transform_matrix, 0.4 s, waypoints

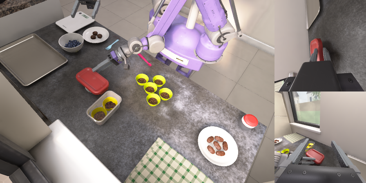R 407 -291 1053, 81 58 -12, 57 -82 -6, 80. L 462 -191 815, 76 -43 -49, -54 1 -84, 19. Camera 809 326 1480, -48 -34 -81, -65 76 7
right matrix: 0.135 0.575 0.807 0.407 0.018 -0.816 0.578 -0.291 0.991 -0.063 -0.120 1.053; gripper: 0.080
left matrix: -0.363 -0.535 0.763 0.462 -0.905 0.006 -0.426 -0.191 0.223 -0.845 -0.486 0.815; gripper: 0.019

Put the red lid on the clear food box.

right matrix: 0.134 0.575 0.807 0.407 0.018 -0.816 0.578 -0.291 0.991 -0.063 -0.120 1.053
left matrix: -0.245 -0.541 0.804 0.479 -0.943 -0.060 -0.328 -0.176 0.225 -0.839 -0.496 0.850; gripper: 0.000
